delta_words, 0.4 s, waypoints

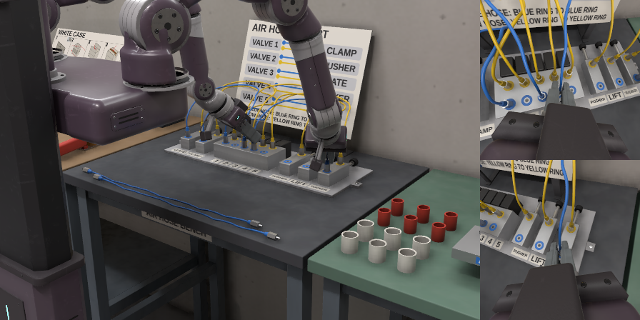R 207 540 1483, 14 72 69, 98 0 -19, 9. L 26 532 1634, 61 71 35, 49 0 -87, 9. Base. Camera 621, -1 34 94, 100 2 0

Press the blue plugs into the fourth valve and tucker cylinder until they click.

R right 1 up 1 away 1 tipnear 1 tipleft 1 close 8 L right 2 up 1 away 2 tipnear 1 tipleft 1 close 8 B500500500
